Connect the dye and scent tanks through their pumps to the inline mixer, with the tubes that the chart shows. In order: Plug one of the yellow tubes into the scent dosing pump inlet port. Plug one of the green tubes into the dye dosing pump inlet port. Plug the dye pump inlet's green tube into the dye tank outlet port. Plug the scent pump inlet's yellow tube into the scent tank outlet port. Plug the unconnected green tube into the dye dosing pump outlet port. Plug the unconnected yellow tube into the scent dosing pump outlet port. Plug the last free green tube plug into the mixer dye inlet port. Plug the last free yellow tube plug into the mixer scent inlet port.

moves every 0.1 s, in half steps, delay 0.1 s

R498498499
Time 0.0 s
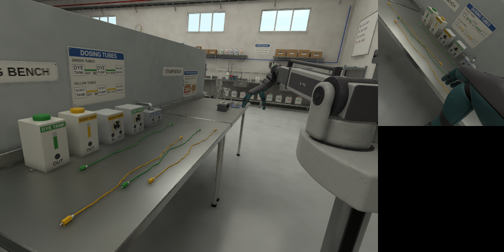C515 R598548549500600500401500511093t515490622i521603619m504605623r487605619l472601598e624500525

Rm500499500
Ri498500500m500485501r500493502l500498501
Ri496500500m500461494r500464501l501481507
Ri495500500m501442477r501441485l504457503
Rm502447465r503437465l509439482
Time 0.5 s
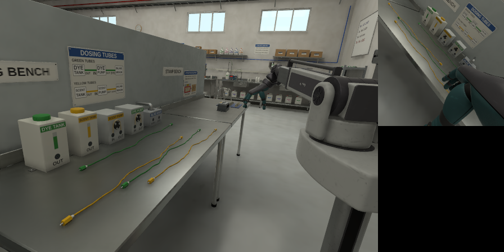C515 R598548549500600500401500511081t515490622i518603619m504569618r487573621l472583605e624500525

Rm502468470r505459461l509450468
Ri499500500r503483470
Rm501497493r501497490l503492483
Rr500499493l502498494
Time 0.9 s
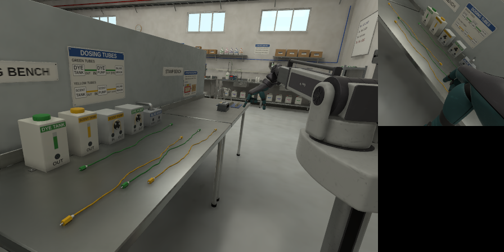C515 R598548549500600500401500511065t515490622i516603619m506537588r491532581l481533574e624500525

R487506497501500498500t500504500i500497501l501499497
R472514492t500508500i500494502
R458522488508502496500t500510500i499491503
R443528483517504496500t500511500i499490503
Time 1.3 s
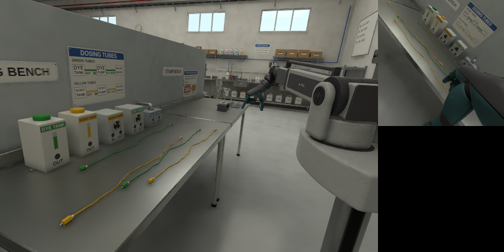C515 R593552548502600502401501512055t515497622i516598620m506537587r491532578l481532571e619503522

R430534477524506494500t500511500i499489502
R421542475529508491500t500512500i500489502
R416546476532508490500t500510500i500489501
R413546479533508492500t500507500i500490501
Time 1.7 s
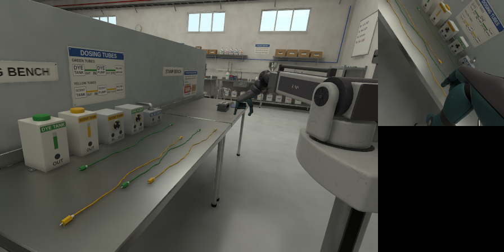C515 R575562544510596525402505519033t515511622i515583623m506537587r491532578l481532571e603510507

R411546485533508492500t500506500i500490500
R407546495535508490500i500490500
R406546496535508490500t500505500
R406546491533508492500t500506500
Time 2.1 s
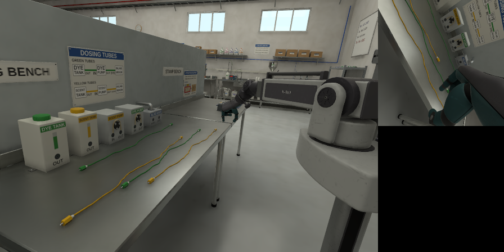C515 R557571544518588544404507526023t515516622i515573623m506537587r491532578l481532571e583521494

R408546482533508492500t500501500
R410548476532508490500t500507498i501488498m500499498r500499498l501500499
R414548472532506490500t500497500i499500500m500499500r500500499l501500500
R418546467532506490500t500501500i500502500
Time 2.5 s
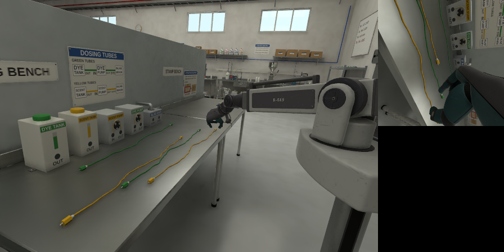C515 R539581540528573562406508533014t515522621i515565622m507536586r491531578l482532570e564534481

R426542463528506492500t500502501m500500501
R440540462522504495500t501514497i502489498m500500498r500499498l501500499
R455532467517502496500t500501500i500501500m500501500r500499500l500500501
R466522479510500498500t499500500
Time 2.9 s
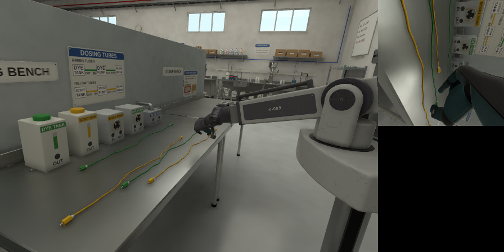C515 R526589533534560573408506538007t516528621i516564622m507536585r491531577l482532570e551546470

R477514491t499496501m500500501r500500501
R490508497500500500500
hold
hold
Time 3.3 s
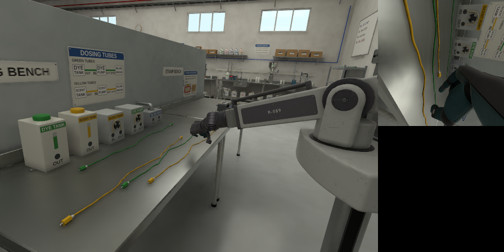C515 R523591531534559574408506538014t515524622i515571623m507536587r491531579l481532571e548548469

hold
B505495500
B516486500
B526477500
B534470500
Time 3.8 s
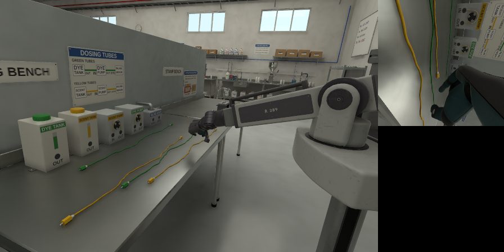C515 R517591537534559574408506538014t515524622i515571623m507536587r491531579l481532571e542548475

B540466500
B542464500
B540465500
B535469500
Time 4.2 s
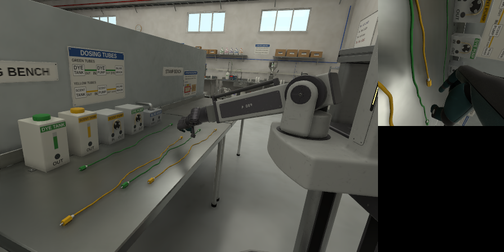C515 R499591557534559573408506538014t515524622i515571623m507536587r491531579l481532571e526548492

B527477500
B517486500
hold
hold
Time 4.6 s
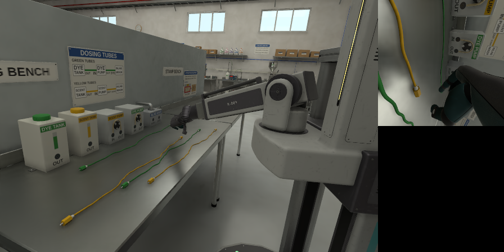C515 R494591563534559573408506538014t515524622i515571623m507536587r491531579l481532571e519548500

hold
hold
hold
hold
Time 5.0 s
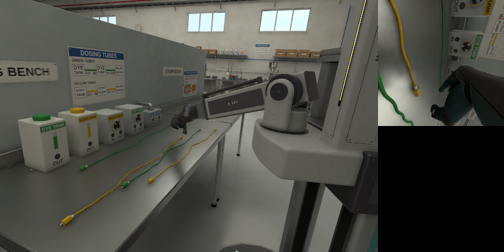C515 R494591563534559574408506538014t515524622i515571623m507536587r491531579l481532571e519548500

hold
R500510500
R502522501
R502532501500498500500
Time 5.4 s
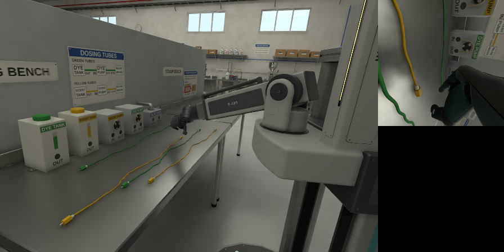C515 R495593563534559574408506538014t515524622i515571623m507536587r491531579l481532571e520550500

R503538500
R503542500
R500540500500498500500
R498532499
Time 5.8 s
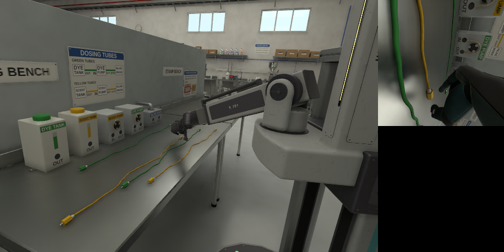C515 R495602563533558574407506536014t515524622i515571623m507536587r491531579l481532571e520557500

R500522500
R499514502
R497508500
R497504500
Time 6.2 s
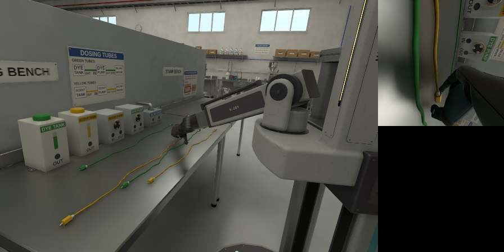C515 R495605563533558574407506536014t515524622i515571623m507536587r491531579l481532571e520560501

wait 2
Rt500503500i500498500
Rt500505500i500497500
R498504499
Rt500504500i500496500
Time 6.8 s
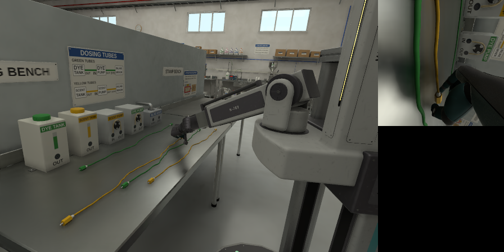C515 R495606563532559574407505536010t515528622i515570623m507536586r491531579l481532571e520560501

Rt500503500i501495500
R499502502t500503500i501494499
Rt500503500i501493499
Rt500503500
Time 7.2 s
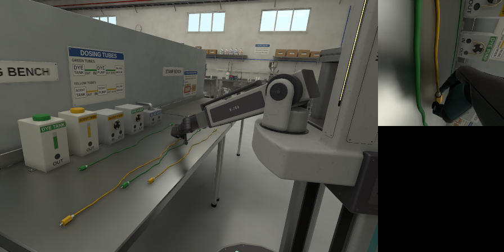C515 R495606563532559574407505536005t515531622i515567623m507536586r491531579l481532571e520560501

Rt500503500i500498500
Rt500503500i500499500
Rt500503500i500499500
Rt500503500i501496499
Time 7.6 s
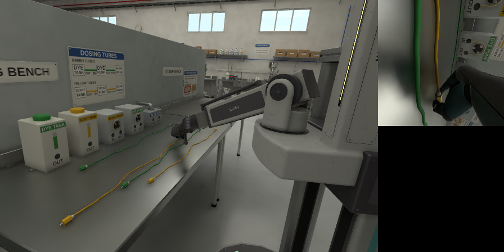C515 R495606563532559574407505536001t515535622i515566623m507536586r491531579l481532571e520560501

Rt500503500i501495499
Rt500503500i501496499
Rt501505498r500500499l501500500
Rt502518492i503483496m500499497r500499497l501500497
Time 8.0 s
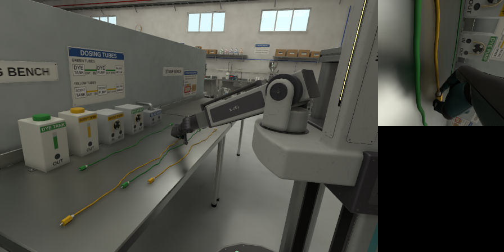C515 R495606563532559574407505536000t515536622i515566622m507536586r491531579l482532571e520560501

Rt504529484i505470489m500498496r500499496l502499496
Rt504530483i506466487m500498496r500499496
Rt504527484i506466486m500498496r500499496l502500496
Rt504526485m500498496r500499496l502500496
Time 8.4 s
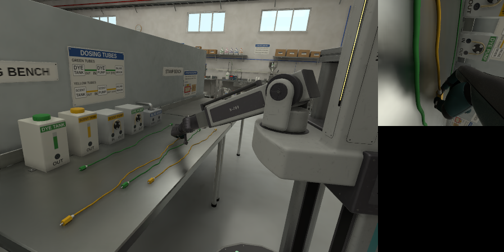C515 R495605563532559574407505536000t516540620i516564622m507535583r492530575l483531566e520560501

Rm500498496r500499496
Ri506468487m500499496r500499496l501499496
Rm500499496r500499496l500499496
Rt503527485m500499496r500499496
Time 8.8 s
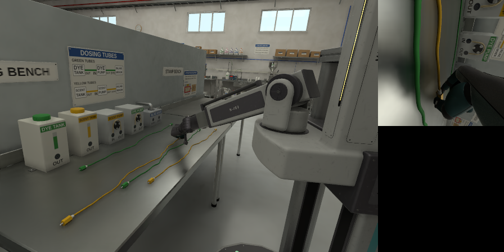C515 R495606563532559574407505536000t516540620i516563622m507533579r492529571l484530561e520560501

Rm500499496r500499496l500500497
Rm500499496r500499496
Rm500499496r500500496
Rm500499496l500501499
hold
Rm500500497r500501497
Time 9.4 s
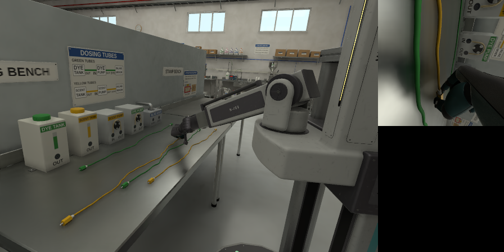C515 R495606563532559574407505536000t516540620i516563622m507532572r492528566l483531557e520560501

R498500499
R497492500
R494480500t502524487i505471489m500500498r500500498l501500500
R491470498498498499500t501516493i503479494r500500498
R481460497497494497500t500509496i502487496l501500499
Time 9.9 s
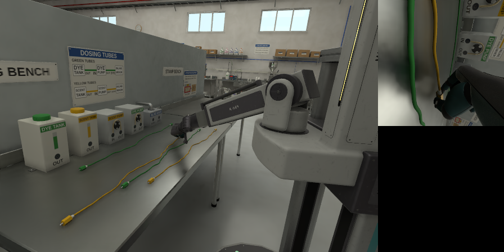C515 R494602562532559574407506536000t516540620i516563622m507532570r492529564l483531556e520557501

R467452496495486496500
R456454494494476495500i502487497l500500501
R448462493491470495500t502515494i503484496
R444470492491466495500t502518492i503480494
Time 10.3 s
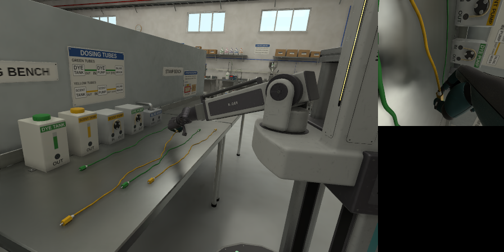C515 R487593561524561575403510523000t515538621i516563622m507532569r492529563l483531556e517547503

R441476492490464497500t503521490i504477492
R440480491490464497500t503525487i504474490
R438482489488464498500t504528485i505471488
R438486487488464498500t505529484i503470487
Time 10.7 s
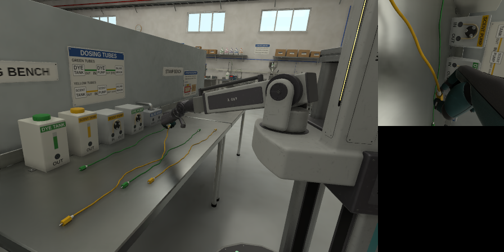C515 R473588559507566575401514496000t515538621i518562622m507532569r492529563l483531556e513540508

R439488482489464501500
R441488476490464502500
R442490472492464504500
R445492466492464506500
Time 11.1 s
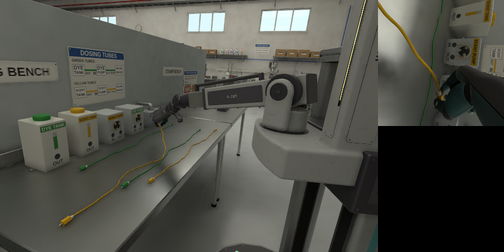C515 R460585555487571569406513469000t514539621i517562622m507532569r492529563l483531556e507537514

R446494462494464508500
R451498459495464506500
R455500454496464507500
R458502451498464509500
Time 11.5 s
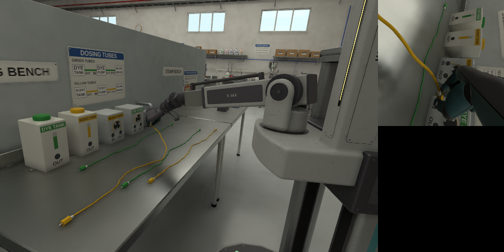C515 R448583546466573560417507444000t514539621i517562622m507532569r492529563l483531556e502537515

R459504452499464510500
R458504454499464510500
R455506457499466510500t507529484
R453506460502466510500
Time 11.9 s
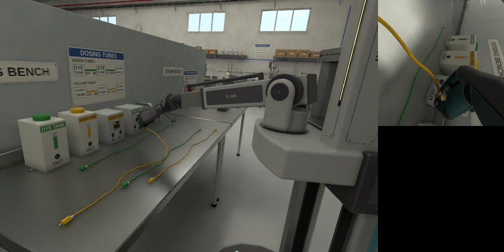C515 R437583535446569548435501424000t514539621i517562622m507532569r492529563l483531556e497540516

R450508463504464511500
R448508469504468508500
R447506473502474507500
R450504479503482505500
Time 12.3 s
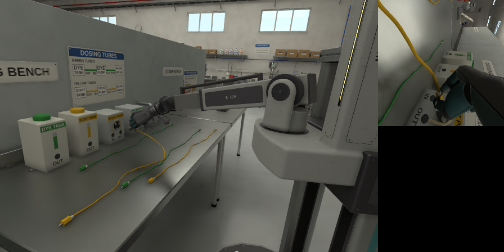C515 R426584527431563535455500411000t516538621i517562622m507532569r492529563l483531556e487544519

R462504486
R475502492500496500500t504526486i504474490
R490502497t503518491i502482494l501500500
Rt502512495i501490497
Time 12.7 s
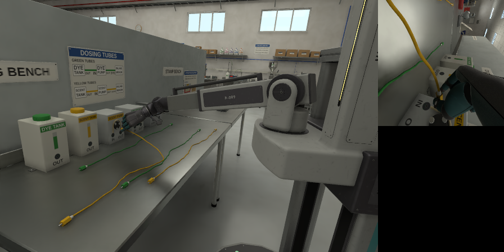C515 R418584524428562531461500408000t517538621i516562622m507532569r492529563l483531556e481544519

R500500500
Rt501511496i502489497
Ri502488497l500500501
hold
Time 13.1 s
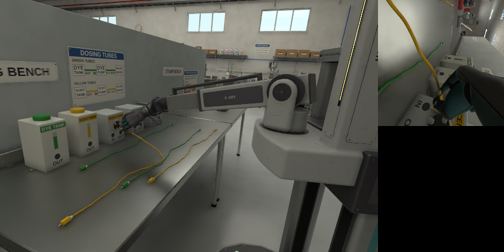C515 R418584524428562531461500408000t517538621i516563622m507532569r492529563l483531556e481544519

R497500500
hold
hold
hold
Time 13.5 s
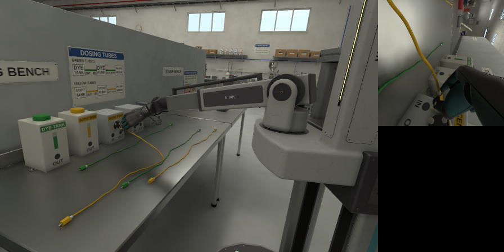C515 R418584524428562531461500408000t517538621i516563622m507532569r492529563l483531556e481544519

R495512503
R488524505500498500500
R481534507498496499500
R477540509497496497500
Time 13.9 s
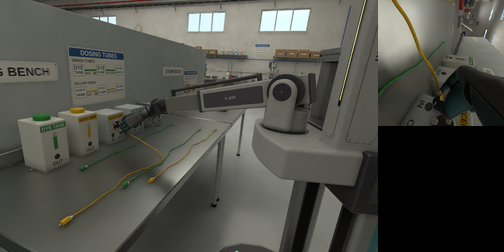C515 R415590525427562529463500407000t517538621i516563622m507532569r492529563l483531556e479548521

R471536512498496496500
R470528514500496497500t500512495l501500501
R474516512
R479504509
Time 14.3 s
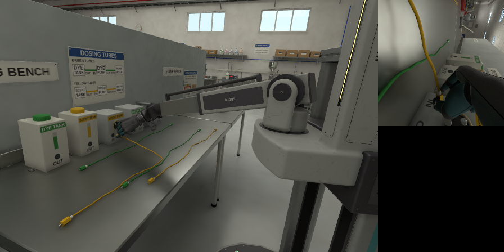C515 R410595528428564527465500406000t517538621i516563622m507532569r492529563l483531556e472554525

R485500505
R486500504
R489498504
R489498504
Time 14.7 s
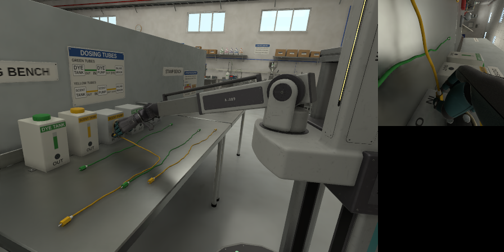C515 R407595529428564527465500406000t517538621i516563622m507532569r492529563l483531556e469554526

R493500502
Rt500513495i502485496
Rt500516493i503482495
Rt500519491i503478493
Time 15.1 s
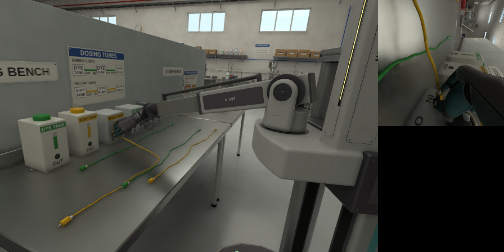C515 R406595529428564527465500406000t517538621i516563622m507532569r492529563l483531556e468554526

Rt501524488i504473490m500500501
R493500502500496500500t502527486i505470488
R490500505500492500500t502529484i506469487
R488500505500490500500
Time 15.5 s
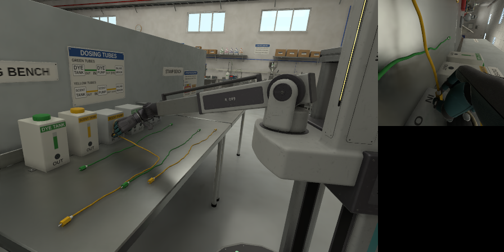C515 R406595529427564525468500405000t518538621i517562622m507532570r492529563l483531556e467554528

R488500505500490500500
R486502507500490500500
R484502507500492500500
R482500509500494500500t499527485
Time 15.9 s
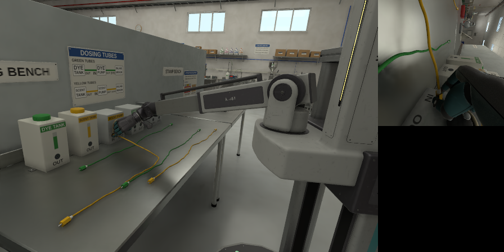C515 R405595530426564519475500403000t520539620i516562622m507532570r492529563l483531556e465554531

R481500507500494500500
R484502507
R481502507t500529483
R479502509
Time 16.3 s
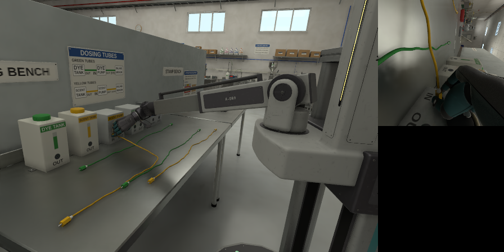C515 R404595530425564517478500402000t522540620i516562622m507532570r492529563l483531556e463554533

R500502500500500500500
hold
hold
hold
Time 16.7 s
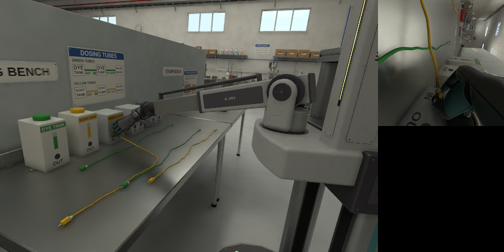C515 R404595530425564517478500402000t522540620i516562622m507532570r492529563l483531556e463553533

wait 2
R498502499
R500502497
R503502497
hold
R503502497
hold
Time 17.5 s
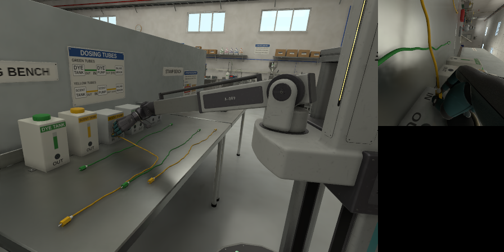C515 R404595530425564517478500403000t521540620i516562622m507532570r492529563l483531556e464553533

hold
R500500500500500500500
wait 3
Rt500518491i503481494
R503502497t500503499i501497499r500500499l500500501
Rt500499500i500501500r500500499l500500499
Rr499500500l501500500
Rt500500499i500501500r499500500l501500500
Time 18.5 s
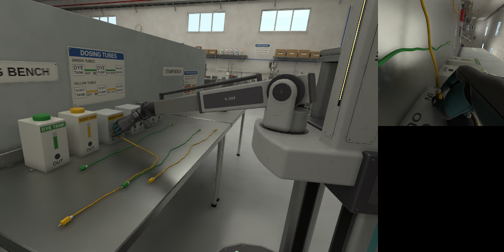C515 R404595530425564517478500403000t521538621i516564622m507532570r493529563l483531556e464554533

Rt500500499r500500501l500500501
Rt501497499i500504500r501500500
Rt498489501i500509501m500502505r500501506l500500506
Rt496485502m500501507l500499507
Rt495489502m500503512l500500506
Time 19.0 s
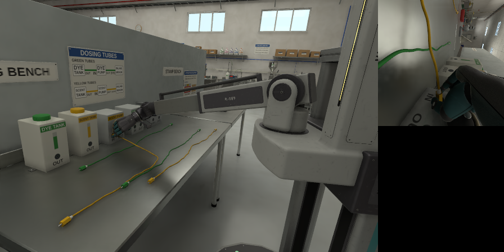C515 R404595530425564517478500403008t520529621i516572623m507533574r492529568l483531560e464554533

Rt495494501r499502507l500501508
Rt495495501i499500500r499502507
Rt494495501i499499500m499501503r499502506
Rt493494501i499498499m499501503
